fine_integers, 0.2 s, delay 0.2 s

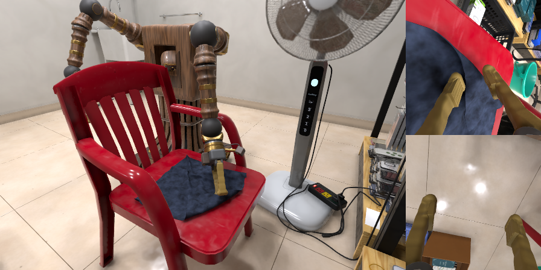R 475 -239 452, 0 0 -100, 0 100 0, 100. L 513 545 390, 51 49 -71, 51 50 70, 29. Camera 987 797 826, -75 -50 -42, -56 83 0
47478,-23887,45247,-1,-31390,1,10000,51305,54521,38996,10331,24491,10048,2877

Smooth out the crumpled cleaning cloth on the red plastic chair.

47489,-23868,45256,-2,-31403,0,10000,51582,54697,39092,10330,24482,10073,2880
